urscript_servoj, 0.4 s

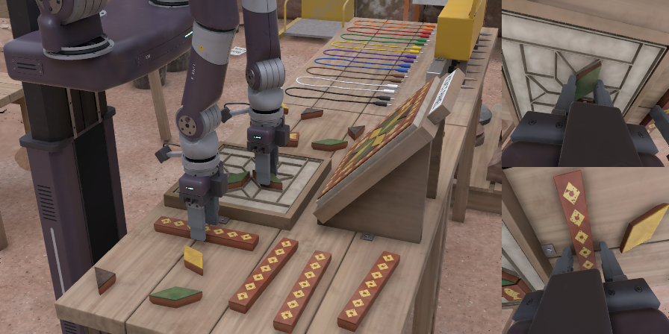R joints 7 57 26 111 -1 -14 -7, 319 -219 28, -1 1 -100, 2 -100 -1, 47. L joints -34 60 16 97 -4 8 39, 367 -18 50, -1 2 -100, 1 -100 -2, 33. Torso joints 850. Base. Camera 848 -1184 711, -36 81 -45, 92 39 -3
servoj([0.1155, 0.9993, 0.4549, 1.9430, -0.0143, -0.2473, -0.1207]) # right
rq_move(127) # right
servoj([-0.6008, 1.0494, 0.2711, 1.6874, -0.0765, 0.1464, 0.6881]) # left
rq_move(166) # left
set_torso([0.850])
set_base([0.000, 0.000, 0.0000])

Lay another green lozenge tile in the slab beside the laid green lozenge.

servoj([0.1148, 1.0114, 0.4580, 1.9307, -0.0098, -0.2559, -0.1247]) # right
rq_move(225) # right
servoj([-0.5996, 1.0594, 0.2739, 1.6788, -0.0820, 0.1406, 0.6924]) # left
rq_move(126) # left
set_base([0.000, 0.000, -0.0001])
